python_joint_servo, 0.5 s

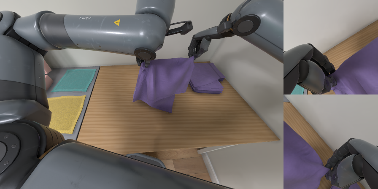R joints 70 70 -43 117 84 -74 29, 574 -118 282, 1 0 -100, 82 57 1, 0, tips 17 44 121, 24 57 124, 6 52 122, -13 51 121. L joints 92 64 -61 135 79 -109 113, 472 85 282, 0 -1 -100, -89 -46 0, 2, tips 16 -39 122, 24 -57 125, 6 -59 126, -13 -51 121. Torso joints 551. Base. Head 14 52. Camera 123 18 519, 60 15 -79, 24 -97 0
right.servo_j([1.230, 1.216, -0.757, 2.038, 1.464, -1.300, 0.502])
right.gripper.move(0.000)
right.move_thumb(0.017, 0.044, 0.121)
right.move_index(0.024, 0.057, 0.124)
right.move_middle(0.006, 0.052, 0.122)
right.move_ring(-0.013, 0.051, 0.121)
left.servo_j([1.612, 1.116, -1.067, 2.351, 1.381, -1.911, 1.976])
left.gripper.move(0.002)
left.move_thumb(0.016, -0.039, 0.122)
left.move_index(0.024, -0.057, 0.125)
left.move_middle(0.006, -0.059, 0.126)
left.move_ring(-0.013, -0.051, 0.121)
torso.move(0.551)
base.move(0.000, 0.000, 0.000)
head.move(0.244, 0.909)

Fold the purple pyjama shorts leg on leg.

right.servo_j([1.279, 1.207, -0.738, 2.006, 1.502, -1.344, 0.493])
right.move_thumb(0.019, 0.055, 0.116)
right.move_index(0.023, 0.046, 0.120)
right.move_middle(0.006, 0.051, 0.122)
right.move_ring(-0.013, 0.052, 0.121)
left.servo_j([1.723, 1.145, -1.096, 2.319, 1.467, -1.889, 1.954])
left.gripper.move(0.000)
left.move_thumb(0.023, -0.075, 0.103)
left.move_index(0.022, -0.033, 0.114)
left.move_middle(0.006, -0.044, 0.119)
left.move_ring(-0.013, -0.050, 0.121)
head.move(0.245, 0.909)
